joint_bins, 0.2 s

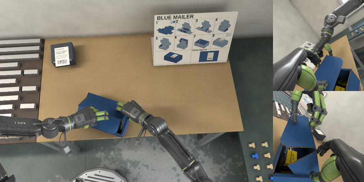R joints 89 59 -87 109 108 -34 -20, 495 -112 144, 18 34 -92, 44 81 38, 52, tips 15 13 124, 24 80 126, 6 80 125, -10 41 66, -22 39 59. L joints 120 42 -115 128 37 -22 76, 425 -20 203, 28 -42 -86, -48 72 -51, 53, tips 15 -13 125, 23 -81 125, 7 -80 125, -10 -40 66, -22 -39 59. Torso joints 297. Base. Camera 194 -231 1290, 34 7 -94, 19 -98 0

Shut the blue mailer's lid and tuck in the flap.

128 128 128 128 128 128 128 138 128 128 128 128 128 128 128 128 128 128 128 128 128 128 128 128 128 128 127 128 129 128 140 128 128 128 128 128 128 128 128 128 128 128 128 128 128 128 128 128 128 128
